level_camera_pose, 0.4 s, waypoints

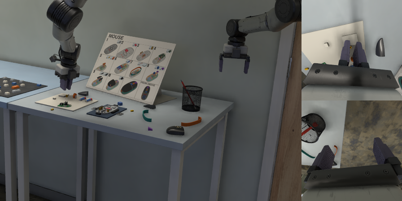R 370 345 1792, 0 100 0, 100 0 -8, 94. L -353 487 1889, -15 97 17, 74 0 67, 12. Base. Camera 542, 2 27 96, 100 -6 0
R593586698500600500600500492094 L412622722485597517574500567012 B500500500

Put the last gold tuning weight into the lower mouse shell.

L412628722485597517574500567012
